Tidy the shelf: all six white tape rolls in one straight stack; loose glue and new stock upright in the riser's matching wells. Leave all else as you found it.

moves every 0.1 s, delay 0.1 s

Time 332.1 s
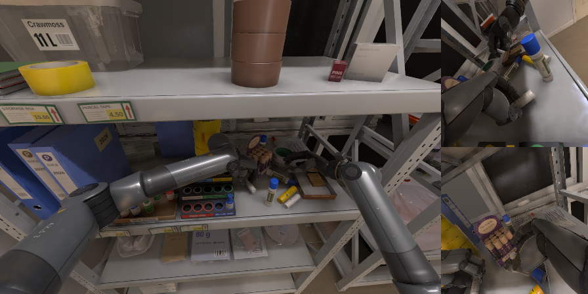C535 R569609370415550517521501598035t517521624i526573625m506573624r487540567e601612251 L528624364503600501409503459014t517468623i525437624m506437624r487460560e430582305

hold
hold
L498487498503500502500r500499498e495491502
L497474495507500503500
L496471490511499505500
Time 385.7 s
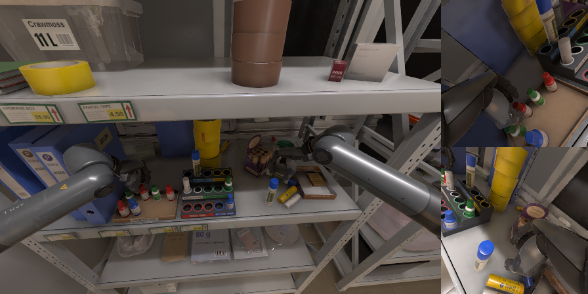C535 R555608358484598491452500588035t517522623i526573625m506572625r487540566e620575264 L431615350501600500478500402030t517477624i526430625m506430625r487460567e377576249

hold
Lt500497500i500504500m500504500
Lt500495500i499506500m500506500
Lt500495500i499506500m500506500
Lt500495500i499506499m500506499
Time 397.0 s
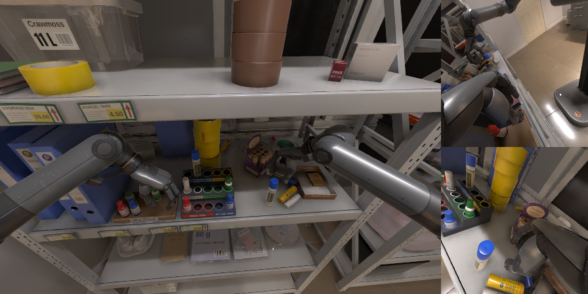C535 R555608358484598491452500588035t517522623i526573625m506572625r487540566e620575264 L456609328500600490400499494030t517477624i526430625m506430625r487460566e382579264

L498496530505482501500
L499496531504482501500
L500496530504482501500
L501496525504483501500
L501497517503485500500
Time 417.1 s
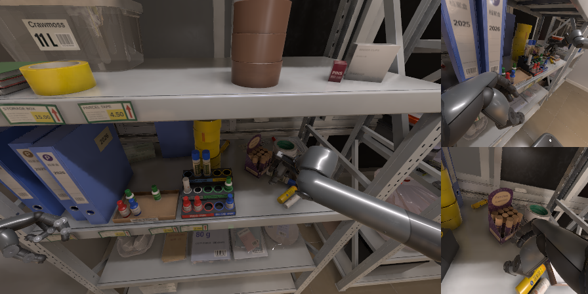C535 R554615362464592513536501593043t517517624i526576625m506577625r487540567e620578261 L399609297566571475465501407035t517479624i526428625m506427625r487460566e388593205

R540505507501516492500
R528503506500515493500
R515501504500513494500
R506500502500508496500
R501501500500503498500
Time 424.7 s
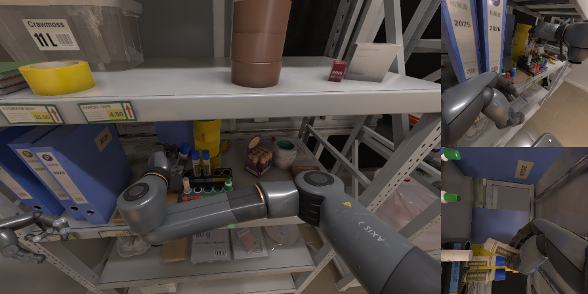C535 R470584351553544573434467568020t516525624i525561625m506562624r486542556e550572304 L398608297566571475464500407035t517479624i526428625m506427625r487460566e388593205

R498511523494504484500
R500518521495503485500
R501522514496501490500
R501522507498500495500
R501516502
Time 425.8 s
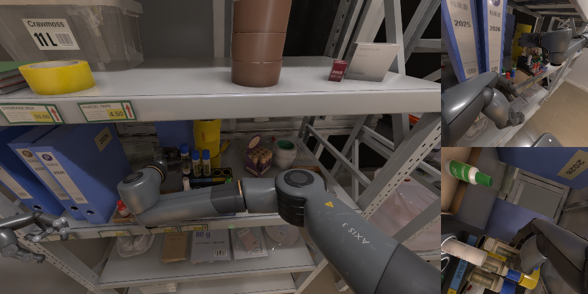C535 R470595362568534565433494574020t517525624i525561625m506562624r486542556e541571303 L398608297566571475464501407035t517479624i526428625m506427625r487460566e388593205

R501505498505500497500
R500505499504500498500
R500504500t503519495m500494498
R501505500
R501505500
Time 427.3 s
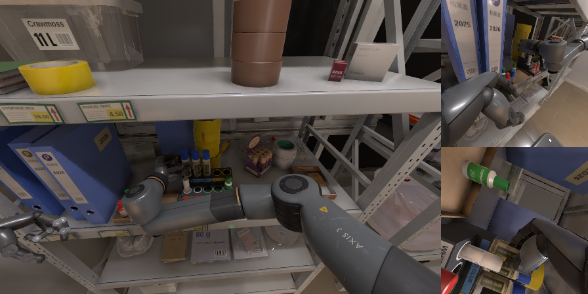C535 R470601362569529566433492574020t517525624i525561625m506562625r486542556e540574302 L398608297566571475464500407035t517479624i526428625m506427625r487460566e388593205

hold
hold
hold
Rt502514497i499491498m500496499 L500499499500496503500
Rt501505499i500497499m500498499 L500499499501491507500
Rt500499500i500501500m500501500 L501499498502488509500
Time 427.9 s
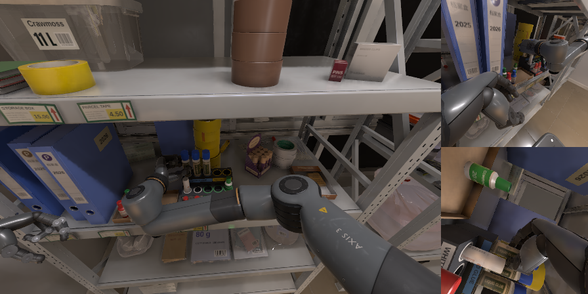C535 R470602362569529566433492574021t517525624i525561626m506563625r486542556e540574302 L398608296565573478468499405035t517479624i526428625m506427625r487460566e389592204

Rt500499500 L502499498502487510500e511495477
Rt500498500i500502500m500502500 L502499498502486510500
R500500499t500498500i500502500m500502500 L501499498502487510500
R495498495t500495500i501507500m500507500r500499502 L501499499502489508500
R489495489t500499500i501506499m500503500r500499505 L501499499501491506500
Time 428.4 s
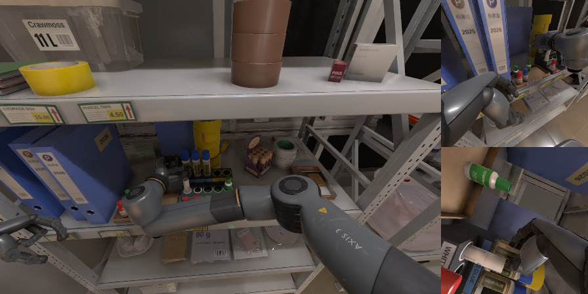C535 R469602362569529566433492574027t517522624i525564626m506565625r486542556e540574302 L398609296554584495492499400035t517479624i526428625m506427625r487460566e394591193

R486491479498500501500t500495500i501509499m500507500r500498506 L501499499501495504500
R488487471496499502500t500498500r500499505e494495500
R505484468493499504500t501500500i500503500r500499505
R525483470490499506500t500502500r500500504
R540485476489499508500r500500503
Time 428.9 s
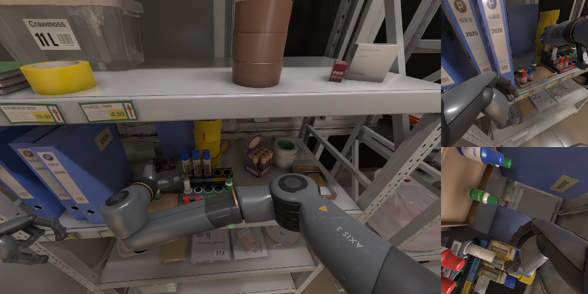C535 R467596349567537565432495573039t517518624i526574625m506573625r487540564e540573302 L399608296550587500498500400035t517479624i526428625m506427625r487460566e398591189

R548489483489499509500
R551493488489500509500t500501500
R551496492489501509500e553511493
R551499497490503511500e554511488 L499500500
R551503502490504512500e554513482
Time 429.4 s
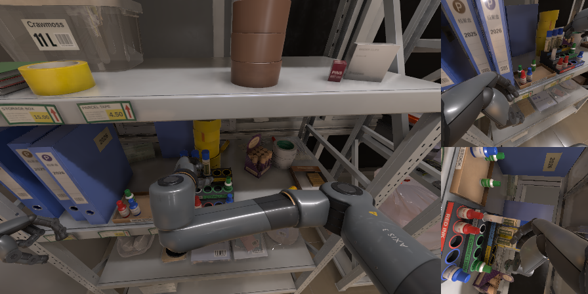C535 R492592340557560556431497573037t517520624i526573625m506573625r487540566e566578302 L398608296550587499498500400035t517479624i526428625m506427625r487460566e397591189

R552506506490504512500e553514476
R551508508491504512500e551512472
R550511510492504512500
R548513513492503511500
R546515514493503510500
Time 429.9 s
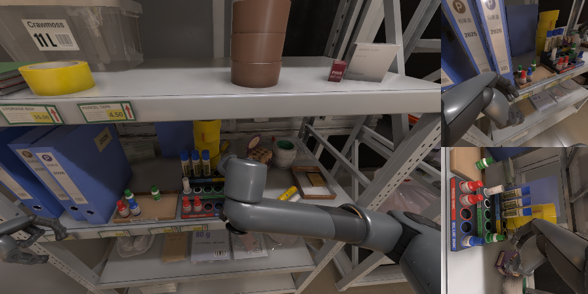C535 R519597344544580541437494578037t517520624i526573625m506573625r487540566e594585288 L398608296550587499498500400035t517479624i526428625m506427625r487460566e397591189

R546516515494502509500
R546517516495501508500
R545518517496500507500
R544519518496500506500
R544519518496499506500
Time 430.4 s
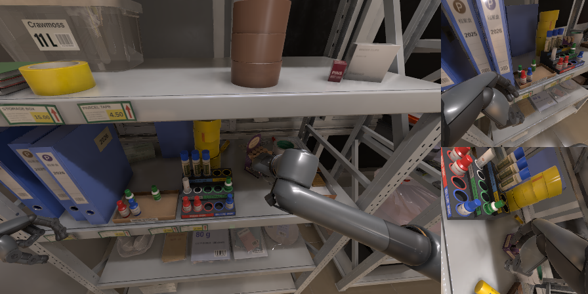C535 R543607352531590532440493579037t517520624i526573625m506573625r487540566e613586269 L398608296550587499498500400035t517479624i526428625m506427625r487460566e397591189

R543520518496498506500
R542519517495498506500
R536516515494498507500
R527512512494498507500
R515507507496499505500e503492499
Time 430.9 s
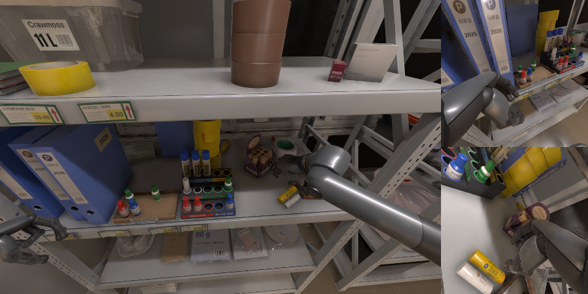C535 R564617360518595524438493578037t517520624i526573625m506573625r487540566e621581258 L398608296550587499498500400035t517479624i526428625m506427625r487460566e397591189

R505502503
hold
hold
R500500500
hold
hold
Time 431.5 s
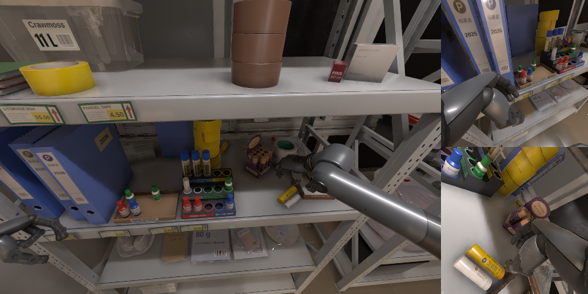C535 R566618361515596521438493578037t517520624i526573625m506573625r487540566e622579257 L398608296550587499498500400035t517479624i526428625m506427625r487460566e397591189

hold
R496504490
R492510482
R494514485
R497515492
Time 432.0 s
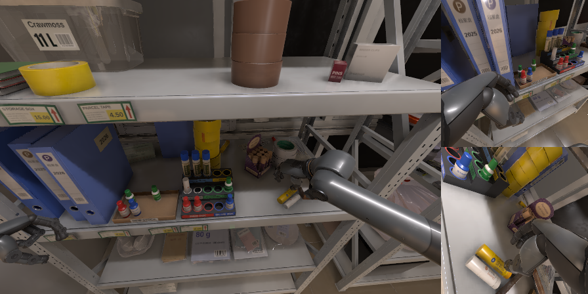C535 R564621357515596521438493578037t517520624i526573625m506573625r487540566e622580255 L398608296550587499498500400035t517479624i526428625m506427625r487460566e397591189

R499515497
R499512500
R496505505
R492500510
R490499513
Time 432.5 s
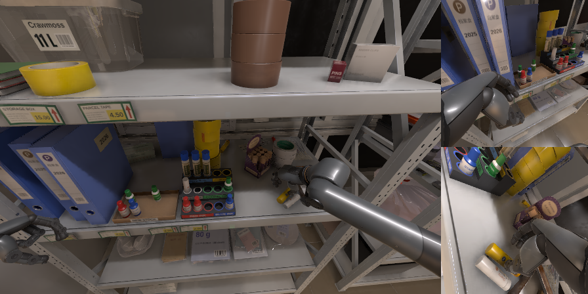C535 R563626357515596521438493578037t516520624i526573625m506573625r487540566e621583254 L398608296550587499498501400035t517479624i526428625m506427625r487460566e397591190

R490501513
R490502513t501501500
R491502512
R493503510
R495503507t502501500
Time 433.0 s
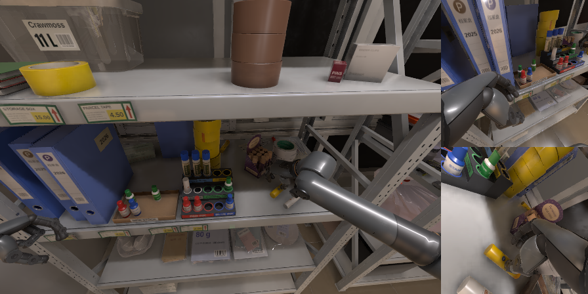C535 R558625364516596521438493578037t516520624i526573625m506573625r487540566e617586261 L398608296550587499498500400035t517479624i526428625m506427625r487460566e397591189

R497498504
R501493501
R509489498
R517487494t499500500
R521486491
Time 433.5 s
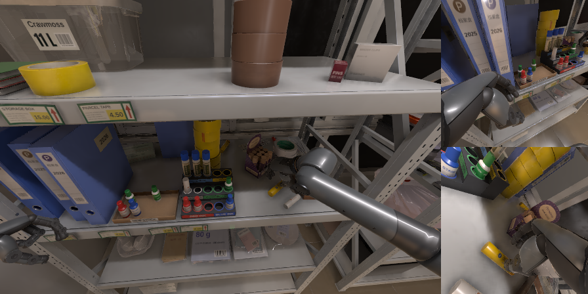C535 R559622364515596521438493578036t518521624i526573625m506573625r487540566e617585262 L398608296550587499498500400035t517479624i526428625m506427625r487460566e397590189

R521487492
R514492495
R506497498
hold
hold
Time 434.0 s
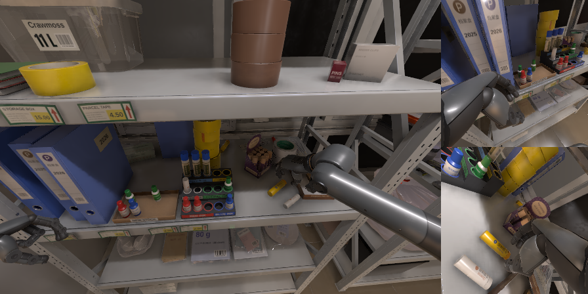C535 R566618361515596522438493578036t517521624i526573625m506573625r487540566e621580257 L398608296550587499498500400035t517479624i526428625m506427625r487460566e397591189

hold
hold
R490504499
R481509498500499500500
R479515497500498500500
R482520497
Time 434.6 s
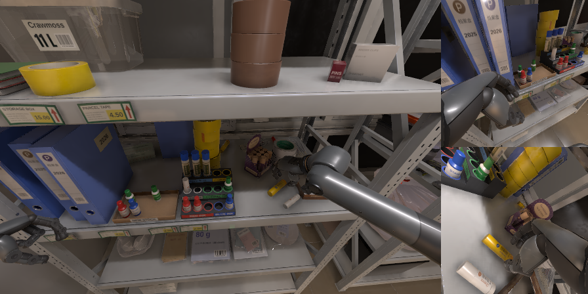C535 R562620361515596521437493578036t517521624i526573625m506573625r487540566e620582258 L398608296550587499498500400035t517479624i526428625m506427625r487460566e397591189

R490520498
R497517499
R499514499
R500510500
R500505500
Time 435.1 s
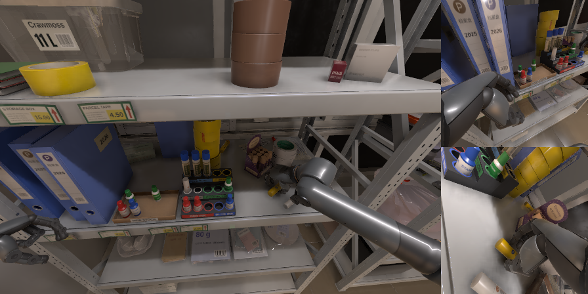C535 R557629360515597521436493577036t517521624i526573625m506573625r487540566e617587259 L398608296550587499498500400035t517479624i526428625m506427625r487460566e397591189

hold
Rt500499500
Rt501503500i500496500m500496500
Rt501505500i499494500m500494500
Ri499494500m500494500
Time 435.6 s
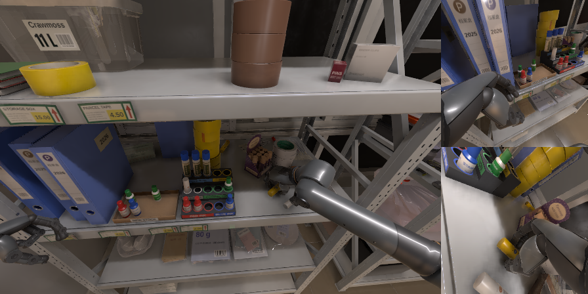C535 R557630360515596522436493577034t516521624i526571625m506572625r487540566e617588259 L398608296550587499498500400035t517479624i526428625m506427625r487460566e397591189

Rt501505500i499494500m500494500
R500501501t501504500i499494500m500494500
Rt501504500i499494500m500494500
Rt501500500
Rt501506498i500497498m500497498
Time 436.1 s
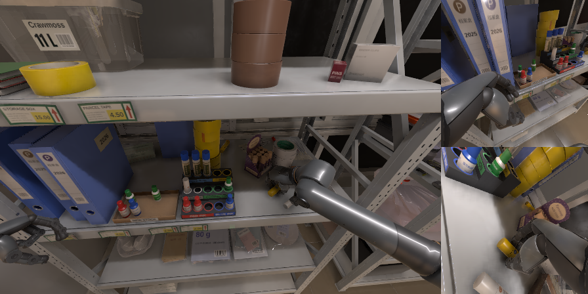C535 R557630360515596522436493577022t516525624i525563625m506563626r487540566e617588259 L398608296550587499498500400035t517479624i526428625m506427625r487460566e397591189

Rt501513497i500495498m500495497r500500497
Rt502518495i499493497m500494496
R500500500t502517496m500494497r500500497
R500495500t502517496i499492498m500493498r500500497
R500490500t502511498i500495499m500495499r500500497
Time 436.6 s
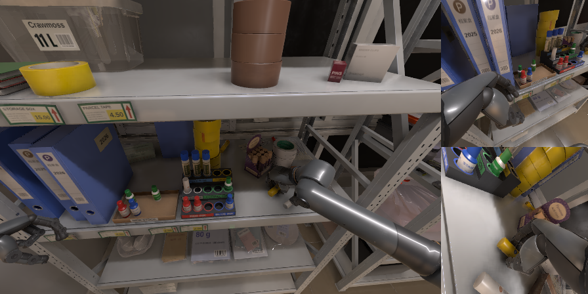C535 R557630360515597521436493577020t516526623i525562624m506563624r487540563e617588259 L398608296550587499498500400035t517479624i526428625m506427625r487460566e397591189

R500485501r500500497
R500484500i499494498r500500497
R500490500t501511497
R500497500r500501498
hold
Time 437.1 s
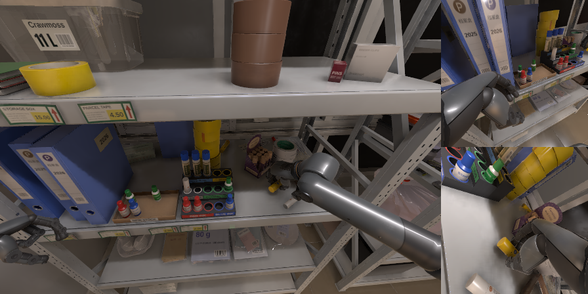C535 R557624360515596522436493577020t517526623i525563625m506563625r487540559e618585259 L398608296550587499498500400035t517479624i526428625m506427625r487460566e397591189

hold
R496492500497500504500m500495498r500501499
R490484500494501509500
R485479501492502512500t501512497r500501499
R480480501491502514500
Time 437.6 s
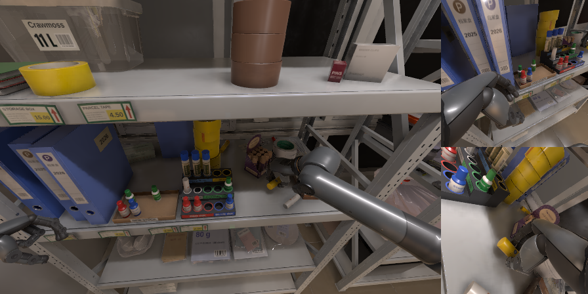C535 R554620360507599516438492578020t517526623i525563625m506563625r487542557e618584261 L398608296550587499498500400035t517479624i526428625m506427625r487460566e397591189

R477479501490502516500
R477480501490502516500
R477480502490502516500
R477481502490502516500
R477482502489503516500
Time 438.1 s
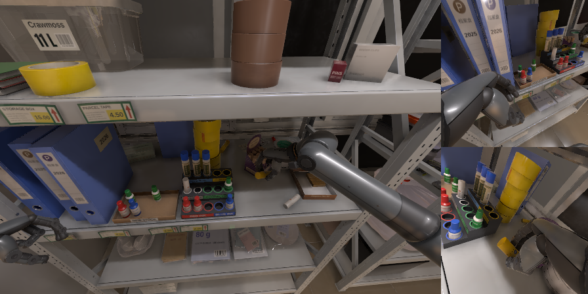C535 R541609360478597498444489582020t517526623i525563625m506563625r486543557e614584268 L398608296550587499498500400035t517479624i526428625m506427625r487460566e397591189

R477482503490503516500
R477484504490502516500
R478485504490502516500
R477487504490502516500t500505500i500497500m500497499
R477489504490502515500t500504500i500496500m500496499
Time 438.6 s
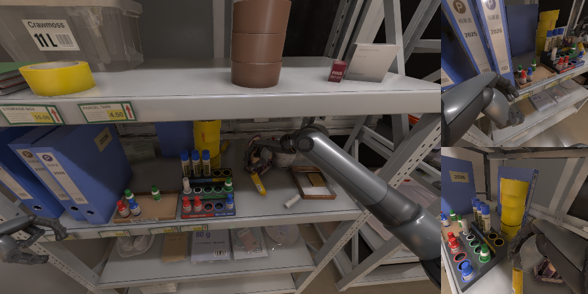C535 R527600361449584482451489586004t518538621i524557623m506558623r486543557e608587274 L398608296550587499498500400035t517479624i526428625m506427625r487460566e397591189

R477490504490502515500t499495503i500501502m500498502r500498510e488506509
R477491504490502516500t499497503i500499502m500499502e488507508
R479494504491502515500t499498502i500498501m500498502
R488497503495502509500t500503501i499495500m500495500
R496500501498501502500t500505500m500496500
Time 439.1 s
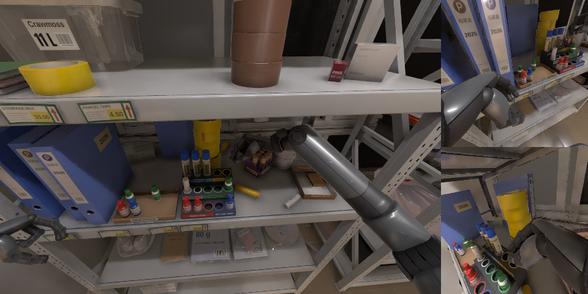C535 R515594363428563470456492590002t517536624i524554625m506555625r487541566e601591279 L398608296550587499498500400035t517479624i526428625m506427625r487460566e397590189

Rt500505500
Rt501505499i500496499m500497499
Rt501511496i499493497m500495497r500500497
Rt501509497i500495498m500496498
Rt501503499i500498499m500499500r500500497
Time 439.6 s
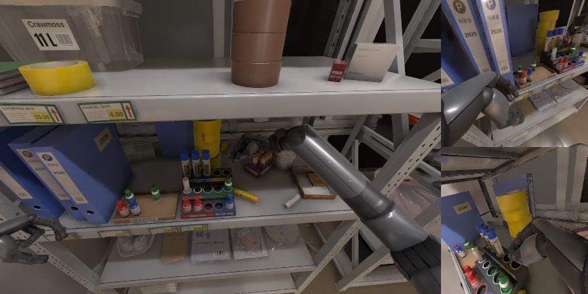C535 R514594363428563470457493590000t516541623i524551625m506550624r487541565e600591279 L398608296550587499498500400035t517479624i526428625m506427625r487460566e397590189

Rt501503499r500500497
Rt501501499i500499499m500501500r500500498
Rt500494500i501508501m500509500r500500501
Rt500484500i502517500m500520502r500500504
Rt500481500i502517500m500521500r500500505
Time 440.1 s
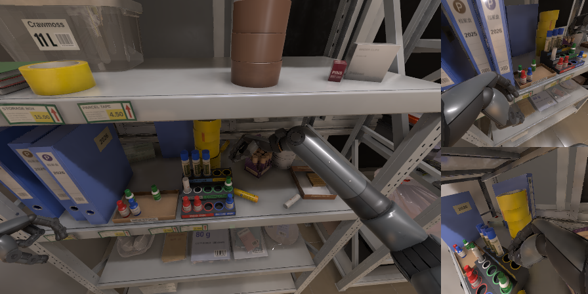C535 R515594363428563470457493590001t517538623i524556625m506555624r487541563e600591279 L398608296550587499498500400035t517479624i526428625m506427625r487460566e397590189

Rt500485500i501512499
Ri501508500m500506499
hold
Ri500502500
hold
hold
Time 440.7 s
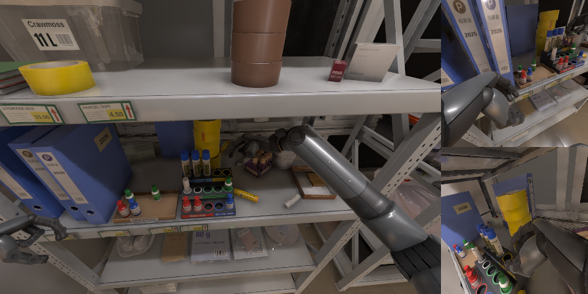C535 R515594363428563470457493590036t517520623i526573625m506573624r487541567e600591279 L398608296550587499498500400035t517479624i526428625m506427625r487460566e397590189

R500496500
R500488500
R501485500500501498500
R504492499499504494500
R508503499498508489500
R510511499498510486500
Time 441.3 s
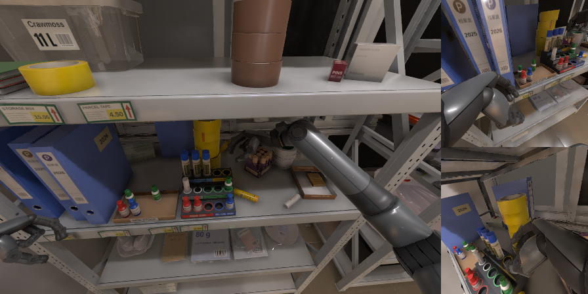C535 R515590363430565472459495591036t517520623i526573624m506573624r487541567e602589280 L398608296550587499498500400035t517479624i526428625m506427625r487460566e397590189

R511515498498510485500
R512517497498510485500
R512518497498510486500t500498500i500503500m500503500
R512518495497511486500
R512518493497512486500t500498500
